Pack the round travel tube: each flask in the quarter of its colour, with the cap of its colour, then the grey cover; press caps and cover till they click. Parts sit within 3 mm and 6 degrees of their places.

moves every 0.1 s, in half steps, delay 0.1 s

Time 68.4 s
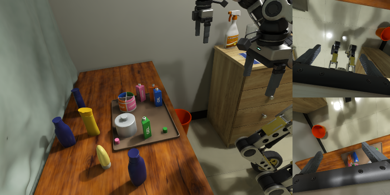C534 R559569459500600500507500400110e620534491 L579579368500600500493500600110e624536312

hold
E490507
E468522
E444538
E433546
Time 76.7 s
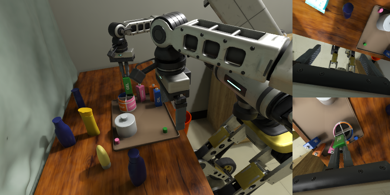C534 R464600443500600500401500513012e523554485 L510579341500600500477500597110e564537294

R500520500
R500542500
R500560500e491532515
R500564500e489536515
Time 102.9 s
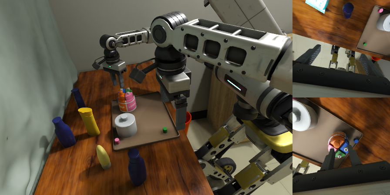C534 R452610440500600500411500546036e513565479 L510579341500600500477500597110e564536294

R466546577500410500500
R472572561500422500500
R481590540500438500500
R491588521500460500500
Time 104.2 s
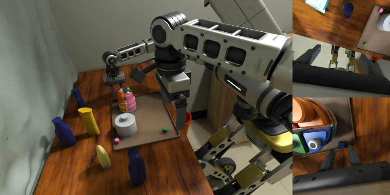C534 R446638454500600500402500481036e512578484 L510579341500600500477500597110e564536294

R500536500
R501520498
R500508500
hold
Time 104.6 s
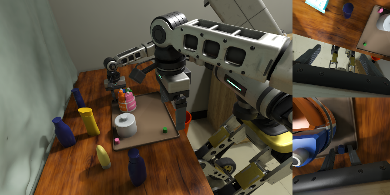C534 R446643454501600500402501481036e511580483 L510579341500600500477500597110e564536294

R500500500500500500473
hold
hold
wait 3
R500466500500514500500
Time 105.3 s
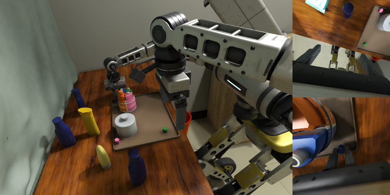C534 R446643454501600500402501481019e511580483 L510579341500600500477500597110e564536294

R500428500500530500500
R503398495500554500500e507456496
R507390488500574500500e508448492
R520396472500588500500e511450493
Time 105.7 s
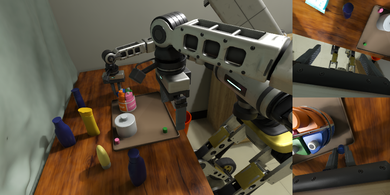C534 R446627453500600500401500511019e513572483 L510579341500600500477500597110e564536294

R533414461500590498500
R538444453500578498500
R536468454500560498500
R522488472500536500500
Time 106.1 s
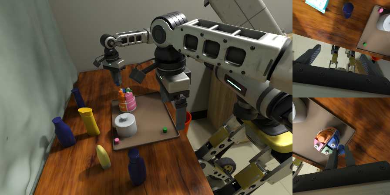C534 R453611445500600499424501565019e514565482 L510579341500600500477500597110e564536294

R508496490
hold
hold
R500520500
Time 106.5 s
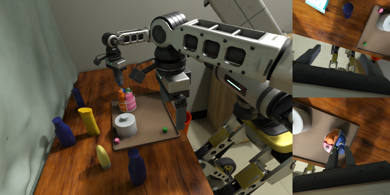C534 R455610443500600499431501572019e515565482 L510579341500600500477500597110e564536294

R500536500501500498500
R500540502
R500534500
R500532502
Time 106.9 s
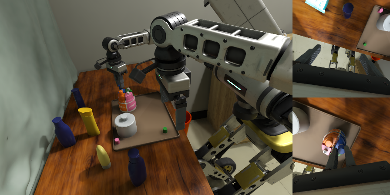C534 R455616443501600500431501572019e514568483 L510579341500600500477500597110e564536294

R500532502
R500540502
R500548502
R500550502
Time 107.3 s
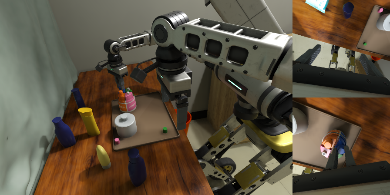C534 R455617443499600499431500572019e514568484 L511579341500600500477500597110e564536294

hold
hold
R500526502
R500508502500500494510
R500504502501500496509
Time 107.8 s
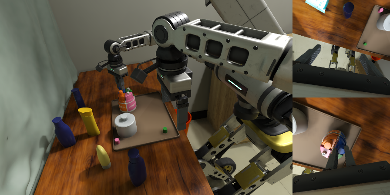C534 R455618443500600500431500572019e514568483 L511579341500600500477500597110e564537294

R500502500
hold
R500490498498500500508
R500460498e502478493
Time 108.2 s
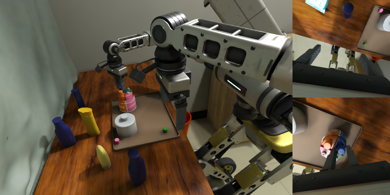C534 R455618443501600500431501572028e514568483 L510579341500600500477500597110e564536294

R499434488500502500500
R500450442502512501500
R499488395500524500500
R497516373500528500500
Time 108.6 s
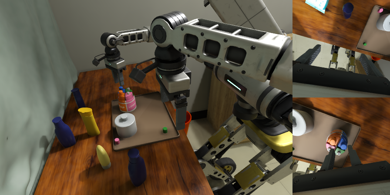C534 R455608434501600500435501576036e511563475 L510579341500600500477500597110e564536294

R499524370500530500500
R499528370500530502500e471496408
R499528370500530502500e475498401
R499528370500530500500
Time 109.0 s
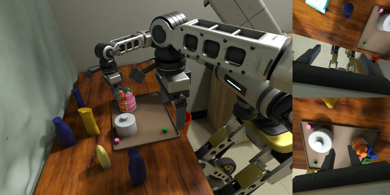C534 R455613407501600500454500589036e504562455 L510579341500600500477500597110e564536294

R497530373498528500500
R498546385499526502500
R499562405500522502500
R499574447500512500500
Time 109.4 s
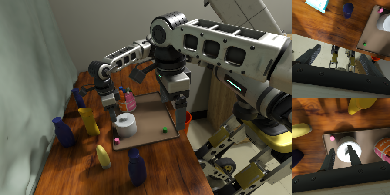C534 R454622381500600500473500596036e502568433 L510579341500600500477500597110e564536294

R500572484
R499546502
hold
hold
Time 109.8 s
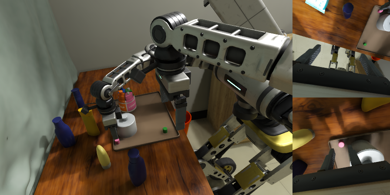C534 R454634377501600500476500597036e501573431 L510579341500600500477500597110e564536294

R500500500
R500504500
R500520500
R500538502
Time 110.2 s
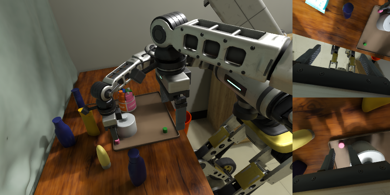C534 R454635377500600500476500597036e501574431 L510579341500600500477500597110e564536294

R500544502
R500536500
R500520498
R500508500
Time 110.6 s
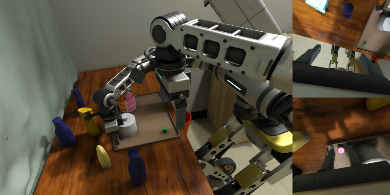C534 R454643377500600500476500597036e500577432 L510579341500600500477500597110e564536294

hold
R500500500500500502473
hold
R500498500500500500500
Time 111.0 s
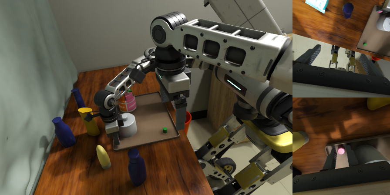C534 R454643377500600500476500597019e500577432 L510579341500600500477500597110e564536294

hold
hold
hold
R500468500500498500500
R499432502500496500500
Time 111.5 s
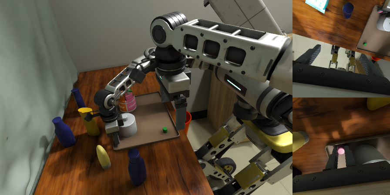C534 R454640377500600500475500597019e500576432 L510579341500600500477500597110e564536294

R500402508500494500500
R505396521500490500500
R512414555500482500500
R516440587500476500500e510458590
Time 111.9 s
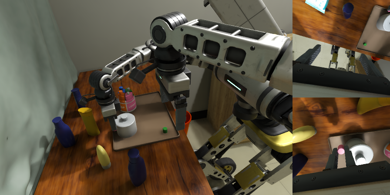C534 R455620382499600500467500595019e502566438 L510579341500600500477500597110e564536294

R519464609500472498500e515468608
R522476614501472498500
R523482616501472498500
R523484616500472500500
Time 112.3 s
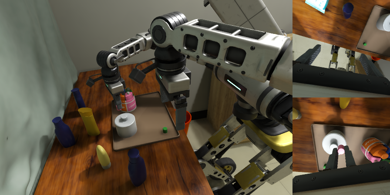C534 R460614406500600500449500586019e506562461 L510579341500600500477500597110e564536294

R520484614500474500500
R521482610500474500500
R517484593501478498500
R514488571501484498500
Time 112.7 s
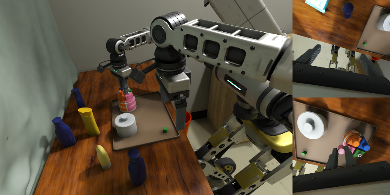C534 R464610429500600499434500575019e514563481 L510579341500600500477500597110e564536294

R507496537502492500500
hold
R500500500500500500500
hold
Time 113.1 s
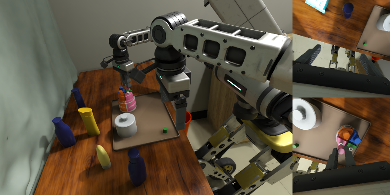C534 R465610434500600500431500572019e516564484 L510579341500600500477500597110e564536294

R498502500
R498518499
R499534496501500498500
R500538498
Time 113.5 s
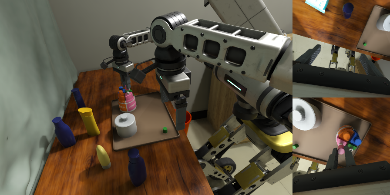C534 R465613434501600500431501572019e516565484 L510579341500600500477500597110e564536294

R500534500e498504500
R500532500
R502530500
R500538502
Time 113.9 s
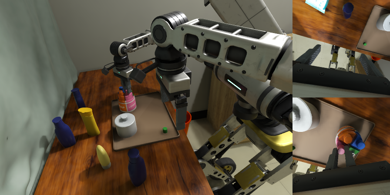C534 R465617433500600500431500572019e516566484 L511579341500600500477500597110e564536294

R501546504
R501546504
R501546504
hold
hold
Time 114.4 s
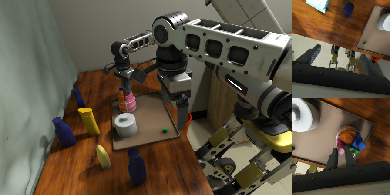C534 R465618433499600500431500572019e516566485 L511579341500600500477500597110e564536294

R499524504 L497500478
R499506502501500496510 L498500457
R498502500501500498509 L500502451
R500496500500500500512 L503500462
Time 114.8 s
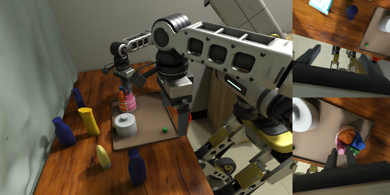C534 R465618434501600500431501572028e515567484 L511580334500600500477500597110e566539289

R502466500500500500500 L503498479
R505444495 L500500492
R527460468
R553494441
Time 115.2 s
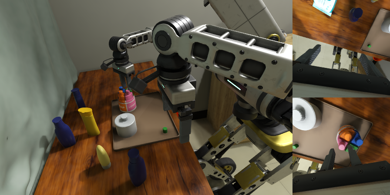C534 R467610431501600500431501572036e516564483 L511579331500600500477500597110e567539288

R568524427e497490488
R572542424e492494484
R571550422e486498477
R571550422e482498468
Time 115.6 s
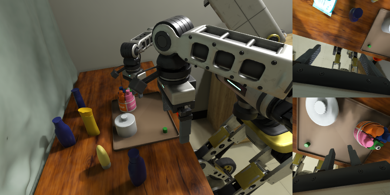C534 R482618415501600500431500572036e514562479 L511579331500600500477500597110e567539288

R571550422498500500500
R571548422
R570548425
R568546427
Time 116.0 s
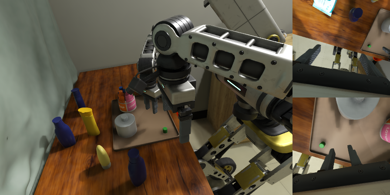C534 R497628398500600500431500572036e509562469 L511579331500600500477500597110e567540288

R557540438
R542530452
R524516473
hold
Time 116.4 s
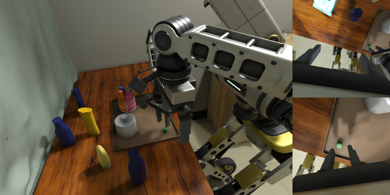C534 R507635388500600500431500572036e505563458 L511579331500600500477500597110e567540288

hold
hold
hold
R498520500
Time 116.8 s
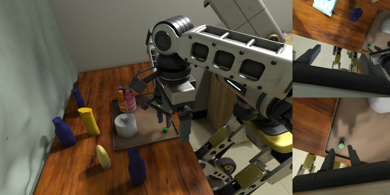C534 R507635388500600500431501572036e505563458 L511579331500600500477500597110e567540288

R498540500e494510491
R500546502 L500500500
R500536502
R500522500
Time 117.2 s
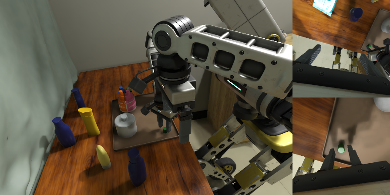C534 R507643388500600500431500572036e504565457 L511579331500600500477500597110e567539288

hold
hold
R500498500500500502473
hold
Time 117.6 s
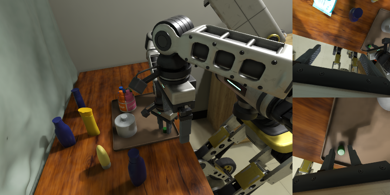C534 R507644388500600500431500572036e503566457 L511579331500600500477500597110e567539288

hold
hold
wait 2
R491472513
R478444528
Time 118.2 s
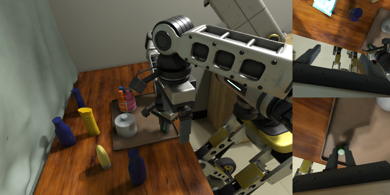C534 R507643388500600500431500572019e504565458 L511579331500600500477500597110e567539288

R460434553
R442440574
R433444585
R431446587
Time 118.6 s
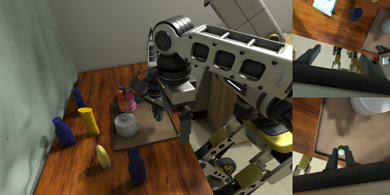C534 R497630401500600499431500572019e510563473 L511579331500600500477500597110e567539288

R432446589
R432446589e533498548
R431446587e528496538
R431446587e521498528
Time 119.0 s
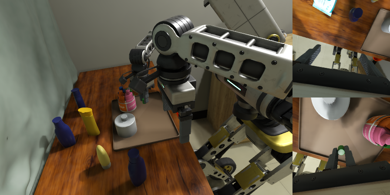C534 R482618420500600499431500572019e517563484 L511579331500600500477500597110e567539288

R430450590e516500521
R433460587e512500514
R447486569
R462512547
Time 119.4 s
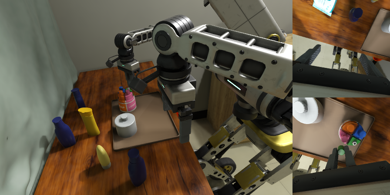C534 R468608438500600499431501572019e520564488 L511579331500600500477500597110e567539288

R479516524
R494508508
hold
hold
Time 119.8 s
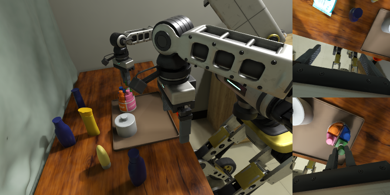C534 R464611443500600500431500572019e520565489 L511579331500600500477500597110e567539288

hold
hold
R500500498
hold
R500500498
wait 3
R500518500
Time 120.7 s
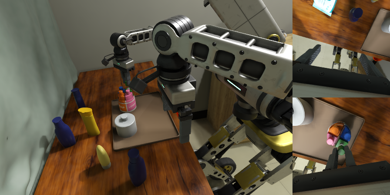C534 R464611443500600500431500572019e519565488 L511579331500600500477500597110e567539288

R500534502
R499538502
R498534500
R500532500
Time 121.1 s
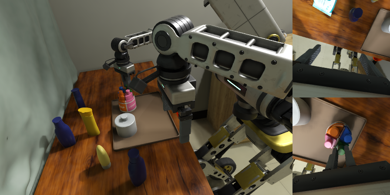C534 R464618443500600500431500572019e519568489 L511579331500600500477500597110e567539288

R502532501
R501540504
R499548504
R501548504501500496500
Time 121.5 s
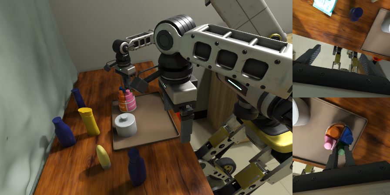C534 R464619443498600499431499572019e519568490 L512579331500600500477500597110e567539288

hold
hold
R499524504
R499506502501500496510
R499504502501500496509
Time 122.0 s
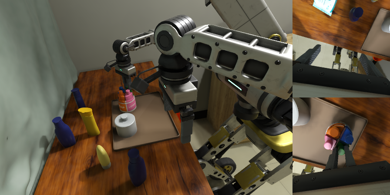C534 R464619443499600499431500572020e519569490 L511580331500600500477500597110e567540288

R500498500
hold
R500492498500500500524
R499464494
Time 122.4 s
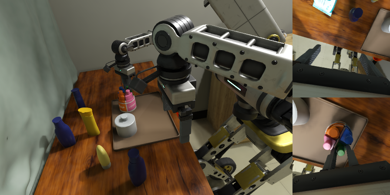C534 R464619443500600500431500572028e519568489 L511579331500600500477500597110e567539288

R499440480
R500454440e482466459
R498488400
R497514379
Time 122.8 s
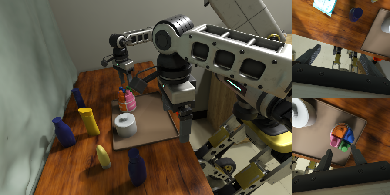C534 R464610434500600500431500572052e515563481 L511579331500600500477500597110e567539288

R496528375
R496532377
R497530381
R498524400
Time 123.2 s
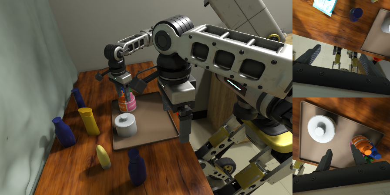C534 R463615408501600500431500572052e506563462 L511579331500600500477500597110e567539288

R499520424e486498437
R500512459e494500467
R499502486e500498490
Re500500502
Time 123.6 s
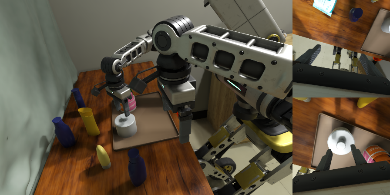C534 R463619394501600500431500572052e504563453 L511579331500600500477500597110e567539288

hold
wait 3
R500500502
hold
hold
